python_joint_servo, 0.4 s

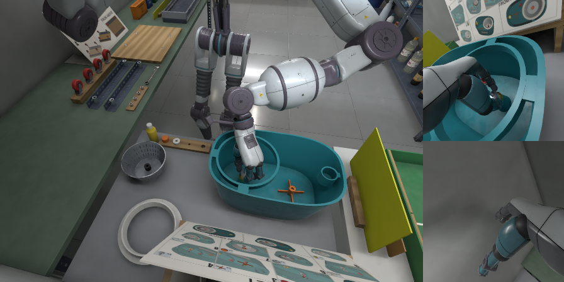R joints 75 14 -27 119 10 -102 99, 727 -32 779, 68 60 -43, 70 -71 11, 119, tips 21 -14 152, 30 130 154, 6 130 155. L joints 42 55 -61 114 16 -90 106, 568 325 85, 2 -1 -100, -64 -77 0, 19, tips 28 -38 153, 30 -81 155, 2 -74 154. Torso joints 551. Camera 973 385 749, -57 -26 -78, -38 92 -2
right.servo_j([1.305, 0.241, -0.468, 2.081, 0.179, -1.785, 1.735])
right.gripper.move(0.119)
right.move_thumb(0.021, -0.014, 0.152)
right.move_index(0.030, 0.130, 0.154)
right.move_middle(0.006, 0.130, 0.155)
left.servo_j([0.726, 0.953, -1.065, 1.985, 0.278, -1.579, 1.848])
left.gripper.move(0.019)
left.move_thumb(0.028, -0.038, 0.153)
left.move_index(0.030, -0.081, 0.155)
left.move_middle(0.002, -0.074, 0.154)
torso.move(0.551)

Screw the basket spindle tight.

left.gripper.move(0.003)
left.move_thumb(0.023, -0.045, 0.152)
left.move_index(0.031, -0.073, 0.154)
left.move_middle(0.007, -0.072, 0.153)
